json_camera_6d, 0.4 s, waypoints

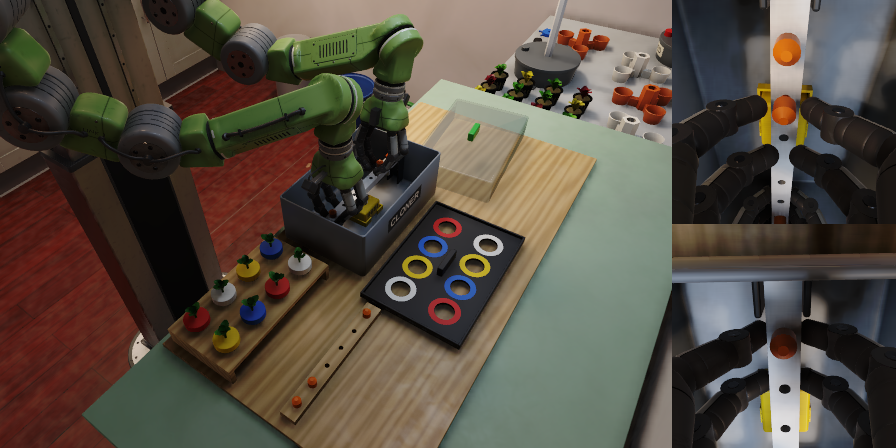R 5 -24 994, 3 70 71, -82 -39 42, 15, tips 18 -15 146, 18 16 146, -18 15 146, -18 -15 146. L 85 -125 1054, -10 81 57, 82 39 -42, 20, tips 18 18 146, 18 -19 146, -18 -11 146, -18 12 146. Base. Camera 774, -3 -71 -71
{"right": {"position": [0.005, -0.024, 0.994], "rotation": [-0.575, 0.595, -0.562, -0.818, -0.389, 0.425], "gripper": 0.015, "thumb": [0.018, -0.015, 0.146], "index": [0.018, 0.016, 0.146], "middle": [-0.018, 0.015, 0.146], "ring": [-0.018, -0.015, 0.146]}, "left": {"position": [0.085, -0.125, 1.054], "rotation": [0.567, -0.426, 0.705, 0.818, 0.395, -0.419], "gripper": 0.020, "thumb": [0.018, 0.018, 0.146], "index": [0.018, -0.019, 0.146], "middle": [-0.018, -0.011, 0.146], "ring": [-0.018, 0.012, 0.146]}, "base": [0.000, 0.000, 0.000]}

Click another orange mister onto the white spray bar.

{"right": {"position": [0.005, -0.024, 0.994], "rotation": [-0.575, 0.595, -0.561, -0.817, -0.389, 0.425], "gripper": 0.001, "thumb": [0.018, -0.002, 0.141], "index": [0.018, -0.003, 0.138], "middle": [-0.018, -0.004, 0.138], "ring": [-0.018, 0.004, 0.138]}, "left": {"position": [0.084, -0.126, 1.052], "rotation": [0.570, -0.433, 0.699, 0.817, 0.387, -0.427], "gripper": 0.022, "thumb": [0.018, 0.020, 0.146], "index": [0.018, -0.020, 0.146], "middle": [-0.018, -0.019, 0.146], "ring": [-0.018, 0.018, 0.146]}, "base": [0.000, 0.000, 0.000]}
